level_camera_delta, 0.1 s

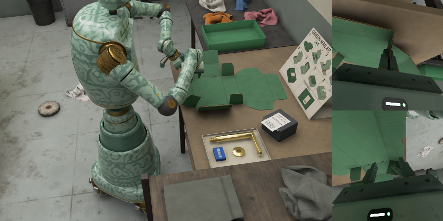R 67 1167 1585, -2 89 46, -100 0 -4, 60. L 48 1225 1717, 55 83 3, -4 -2 100, 3. Base. Camera 1282, -4 66 75, 100 6 0

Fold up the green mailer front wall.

R502501500500500500500 L523503502497499549497 B500500500
